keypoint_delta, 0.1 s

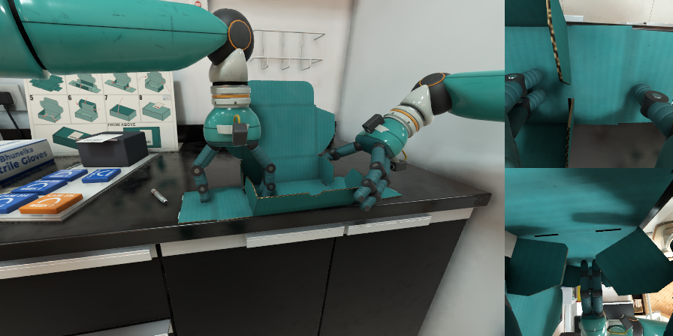R 153 154 355, -75 65 -13, 17 -1 -99, 126, tips 0 -83 139, 12 84 140, -12 85 139. L -30 164 326, 1 100 0, -99 1 -17, 89, tips 0 53 145, 12 -53 147, -12 -52 147. Base. Head -3 20. Camera 182, 0 34 94, 100 0 0

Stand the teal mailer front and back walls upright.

R500501502500500500500500500t500509505i500492504m500491505 L500509500514499502485501496t500495500i500502501m500500501 B500500500
